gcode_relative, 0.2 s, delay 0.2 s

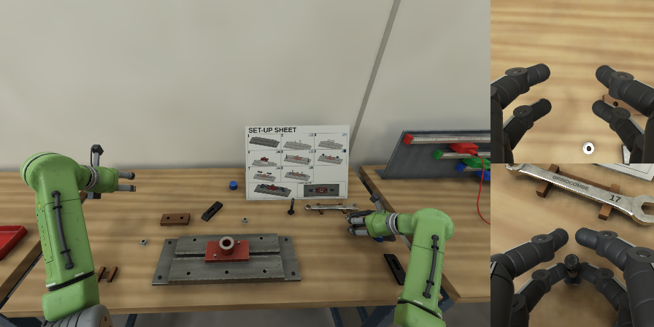R 622 -389 42, 64 30 -71, 42 -91 0, 5, tips 18 -10 146, 18 11 147, -18 12 147, -18 -12 147. L 649 371 209, 70 0 -71, 0 -100 0, 40, tips 18 28 147, 18 -28 147, -18 -28 147, -18 28 147. Base. Camera 121 -2 656, 81 -2 -58, -2 -100 0

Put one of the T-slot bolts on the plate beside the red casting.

T1 G91 G1 X0.0 Y0.0 Z0.0 A0.0 B0.0 C0.0 S0.0
T1 M100 (thumb) 0.0 0.7 -1.5
T1 M100 (index) 0.0 -2.2 -1.9
T1 M100 (middle) 0.0 -7.6 -2.2
T1 M100 (ring) 0.0 7.5 -2.1
T2 G91 G1 X0.0 Y0.0 Z0.0 A0.0 B0.0 C0.0 S40.5
